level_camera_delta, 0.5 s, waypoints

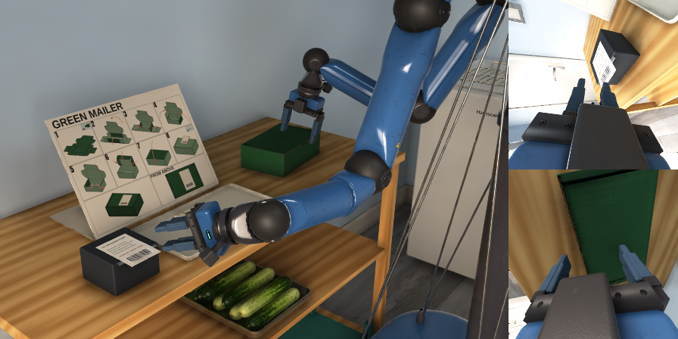R 133 632 1764, -18 98 9, -82 -20 53, 90. L -169 600 1078, -88 33 33, 31 94 -11, 30. Base. Camera 731, 0 39 92, 100 0 0

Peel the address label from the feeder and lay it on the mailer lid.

R500500500 L491544500510498526500 B500500500
